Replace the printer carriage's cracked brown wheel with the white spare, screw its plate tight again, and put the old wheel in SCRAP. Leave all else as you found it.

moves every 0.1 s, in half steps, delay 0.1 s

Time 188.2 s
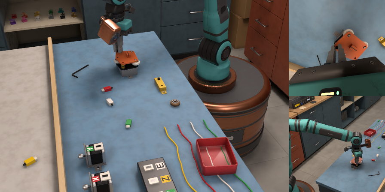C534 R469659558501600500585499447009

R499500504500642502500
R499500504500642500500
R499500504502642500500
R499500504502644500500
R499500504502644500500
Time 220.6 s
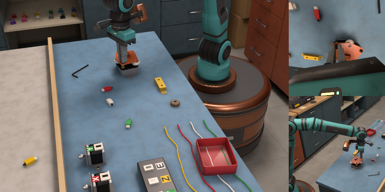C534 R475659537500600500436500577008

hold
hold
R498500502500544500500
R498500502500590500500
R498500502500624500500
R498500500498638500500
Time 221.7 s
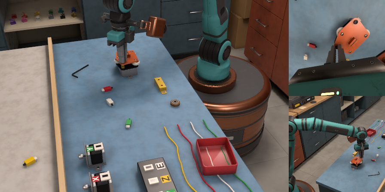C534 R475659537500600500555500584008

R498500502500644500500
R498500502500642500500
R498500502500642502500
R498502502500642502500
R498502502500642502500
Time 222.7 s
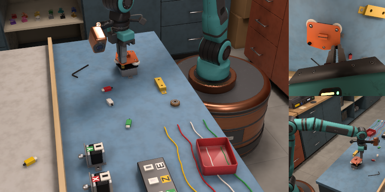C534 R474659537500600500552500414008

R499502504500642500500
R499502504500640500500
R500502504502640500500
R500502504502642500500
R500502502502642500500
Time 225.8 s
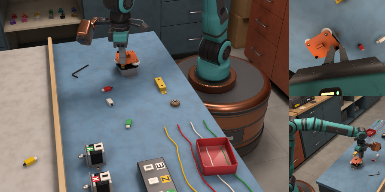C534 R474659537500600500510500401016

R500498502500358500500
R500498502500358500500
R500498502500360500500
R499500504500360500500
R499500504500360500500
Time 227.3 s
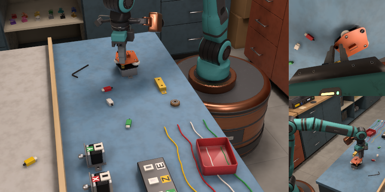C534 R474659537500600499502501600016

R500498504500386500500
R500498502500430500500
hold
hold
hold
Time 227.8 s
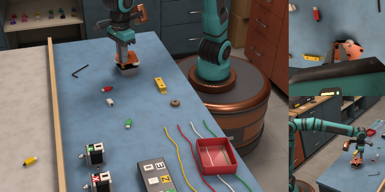C534 R474659537500600500437500577016

hold
R500500504500500500484
hold
hold
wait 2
R498498502
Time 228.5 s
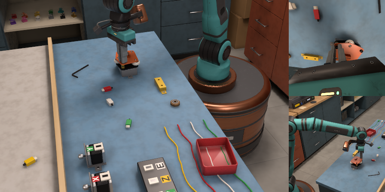C534 R475659537500600500436500577009

R498498502500510500500
R498498502500550500500
R498498502500592500500
R498500502500624500500
R498500502498636500500
R498500502498640500500
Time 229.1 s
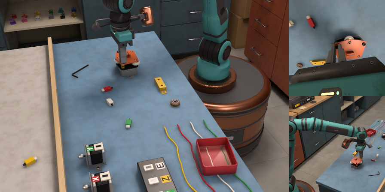C534 R475659537500600500471500596009

R498500502498642500500
R499500504500642500500
R499500504500644500500
R499500504500644500500
R499500504500644500500
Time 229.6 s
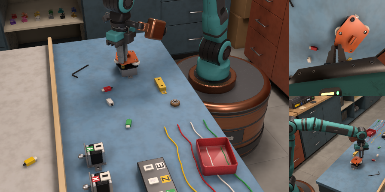C534 R475659537500600500565500576009

R499500504500642500500
R499500504500642500500
R499500506500642502500
R499500506500642502500
R501500506500642502500
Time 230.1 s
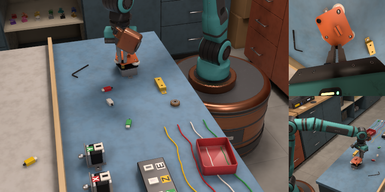C534 R474659537501600500599499486009

R501500506500642500500
R501500506500644500500
R501500506502644500500
R500500504502644500500
R500500504502642500500
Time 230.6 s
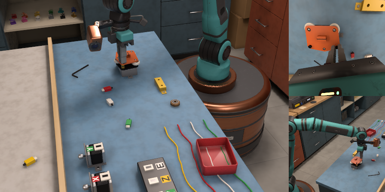C534 R474659537500600499541499409009

R500500504500642500500
R500500504500642498500
R500500504500642498500
R500500504502642498500
R500500502502642498500
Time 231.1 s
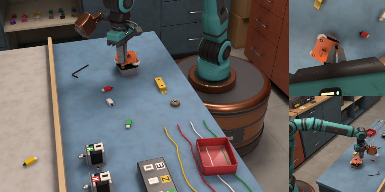C534 R474659537500600499444499417009

R500500502502640498500
R500500502500640498500
R500500502500640500500
R500500502500640500500
R500500502500610498500
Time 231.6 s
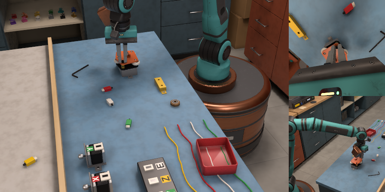C534 R474659538499600500400499502009

R500500502500566498500
hold
hold
hold
hold
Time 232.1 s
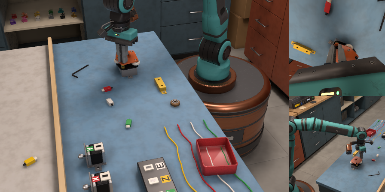C534 R474659538500600500413500549009

R498500502498456500510
R498500502500412500507
R500500502500376500500
R500498502500364500500
R500498502498360500500
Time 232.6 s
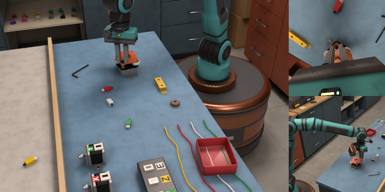C534 R474660537500600500401500514016

R500498504498358500500
R500500504498358502500
R500500504500358502500
R498498502500358502500
R498498502500358500500
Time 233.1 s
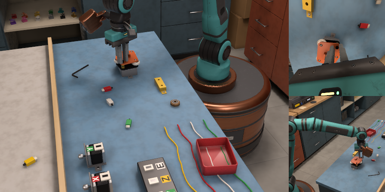C534 R474660538500600500435500424016

R498498502498360500500
R500500502498360500500
R500500504498360500500
R500500502500358500500
R500498502500358500500
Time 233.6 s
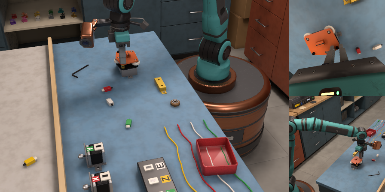C534 R474660537500600500529500404016

R500498502500358500500
R500498502500358498500
R499500504500358498500
R498500502500360498500
R498500502500360498500
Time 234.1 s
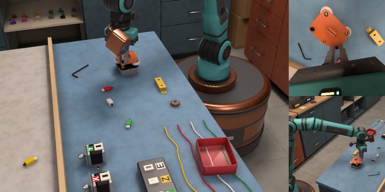C534 R474659537500600500597501474016

R500498502500360500500
R500498502500358500500
R500498504500358500500
R500500504500358498500
R499500504500358498500
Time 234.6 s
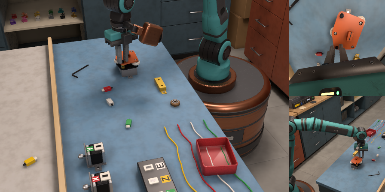C534 R474659537499600500574501568016

R498500502500360500500
R498500502500360500500
R500498502502360500500
R500498502502358500500
R500498502500386502500
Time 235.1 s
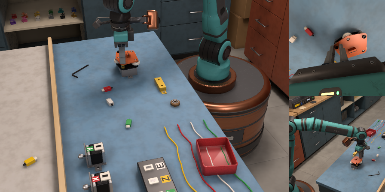C534 R474660537500600499483501598016

R500500502500430502500
hold
R499500504500490500500
hold
hold
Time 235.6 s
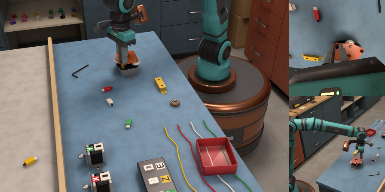C534 R474660537500600500437500577016

R500498502
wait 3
R500498502
hold
hold
R500500502500500500484
hold
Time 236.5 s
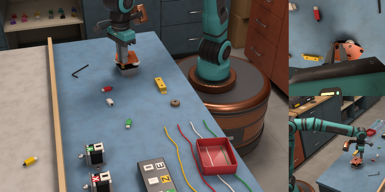C534 R474659537500600500436500577014

hold
hold
R500500502500510500500
R500500502500550500500
R500500502500592500500
R500500502500624500500
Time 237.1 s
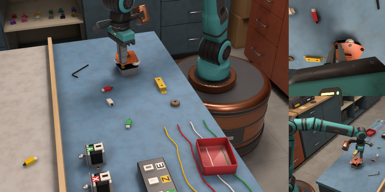C534 R474659537500600500448500585009

R500500502498636498500
R500500502498640498500
R500500502498640498500
R500500502498640500500
R500500502498640500500
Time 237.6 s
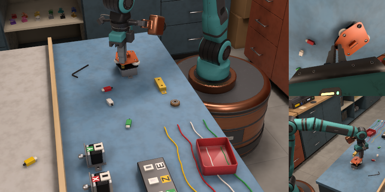C534 R474659537500600500540500592009

R500500502498642500500
R500500502498642500500
R500500502498642500500
R500500504498642500500
R500500504498640500500
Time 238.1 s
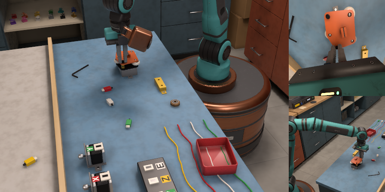C534 R474659537500600500599500515009

R500500504498640500500
R500500504500640500500
R500500504500642500500
R500500504500642500500
R500500504500642500500
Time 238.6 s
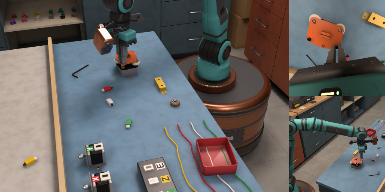C534 R474659537500600500566500425009

R502500502500642500500
R502500502500642500500
R502500502500640500500
R502500502500640498500
R502500502500640498500
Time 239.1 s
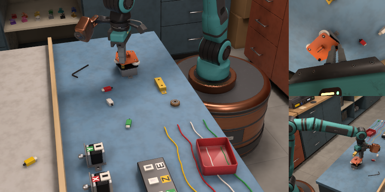C534 R474659537499600499471499404009

R500500502500642498500
R500500502500642498500
R500500502500642498500
R500500502500642498500
R502500502500640498500
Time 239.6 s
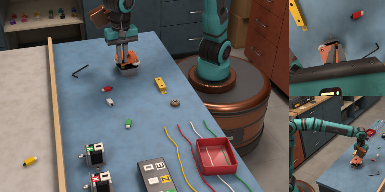C534 R474659537499600499404499473009

R502500502500640498500
R500500502500608498500
R500500502500566498500
hold
hold
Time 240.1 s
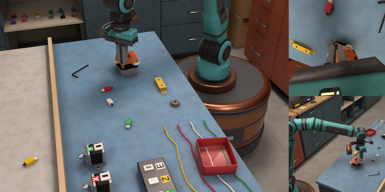C534 R474660537499600500412499548009

hold
hold
R500500502500456500510
R500500502500410500507
R500500502500374500500
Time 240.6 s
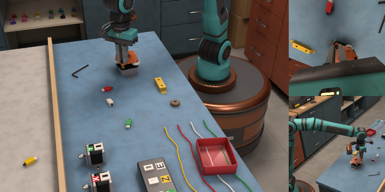C534 R474660537500600500408500539018

R500500502500362500500
R500500502500360500500
R500500502498360500500
R500498504498358500500
R499498504498358500500
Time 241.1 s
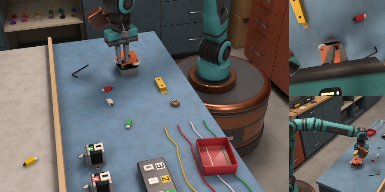C534 R475660537500600500415500447016

R499498504500358502500
R498500502500358502500
R500500502500358500500
R500498502498358500500
R500498502498360500500
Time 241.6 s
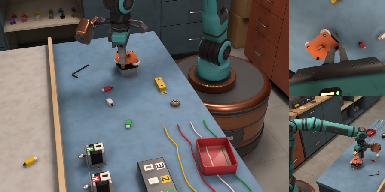C534 R474660537500600501501501400016

R500498504498360500500
R500500504500360500500
R500500502500358500500
R498500502500358498500
R498498502500358498500
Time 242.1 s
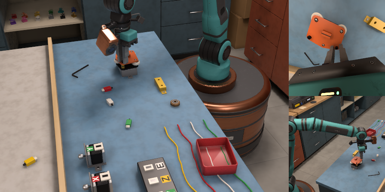C534 R475660537499600500585501447016

R498498502500358498500
R500498502500358500500
R500500502500358500500
R500500504500360500500
R500500504500360498500
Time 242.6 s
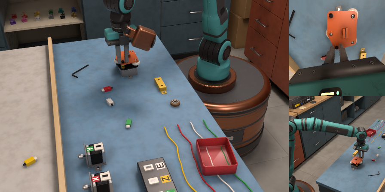C534 R475660537499600500590501543016

R500498502500358498500
R498498502500358500500
R498500502500358500500
R499500504500358500500
R500500502502358500500
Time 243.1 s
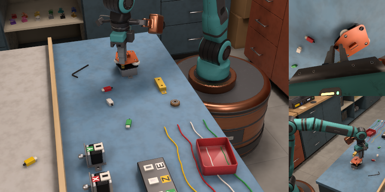C534 R474660537500600499512501599016

R500498502502360502500
R500498502500388502500
R500498502500430500500
hold
hold
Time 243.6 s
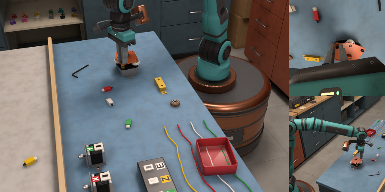C534 R475660537500600500437500578016

R499500504
hold
R499500504500500500484
hold
hold
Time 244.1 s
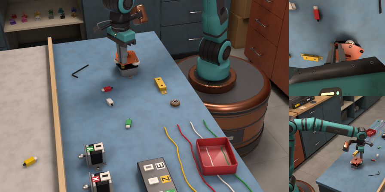C534 R474660537500600500436500577009

hold
R500500502500510500500
R500500502500550500500
R500500502500592500500
R500500502500624500500
R500500502498636500500
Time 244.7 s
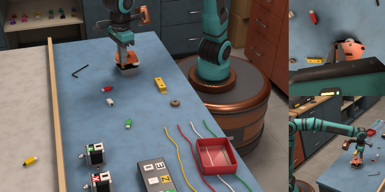C534 R474660537500600500454500589008

R500500502498640500500
R500500502498640500500
R500500502498642500500
R500500502498642500500
R500500502498642500500
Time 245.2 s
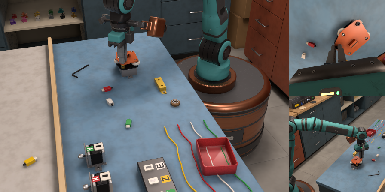C534 R474660537500600500549500587008

R500500502498640500500
R500500504498640500500
R500500504498642500500
R500500504498642500500
R500500504498642500500
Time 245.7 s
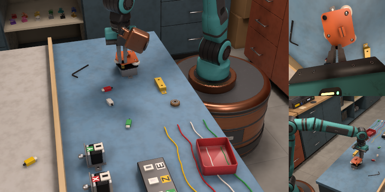C534 R474660537500600500600500506008

R500500504500642500500
R500500504500642500500
R500500504500642500500
R500500504500640500500
R502500504500640500500
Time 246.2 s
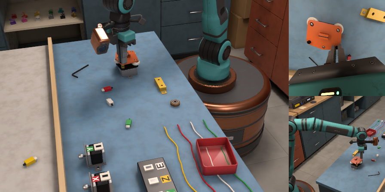C534 R474660537500600500558500418008

R502500502500640500500
R502500502500642500500
R502500502500642500500
R502500502500642498500
R502500502500642498500
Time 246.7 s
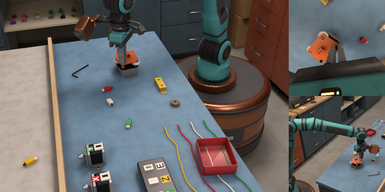C534 R474660537499600500462499407008

R502500502500642498500
R500500502500642498500
R500500502500640498500
R500500502500640498500
R502500502500640498500
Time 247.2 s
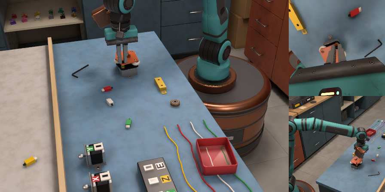C534 R474660537499600500401499483008

R502500502500610498500
R500500502500566498500
hold
hold
R500500502
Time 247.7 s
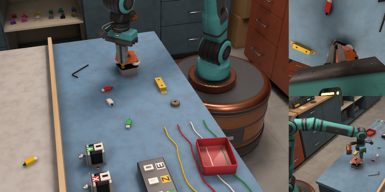C534 R474660537500600500413500549008

hold
R500500502498486500510
R500500502498446500507
R500500502498402500500
R500498502500370500500
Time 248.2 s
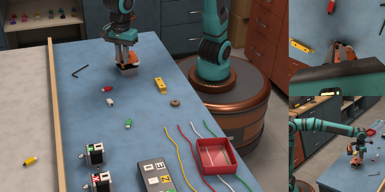C534 R474660537500600500406500535015

R500498502500358500500
R500500502500354502500
R499500504500354502500
R499500504498354502500
R499498504498354500500
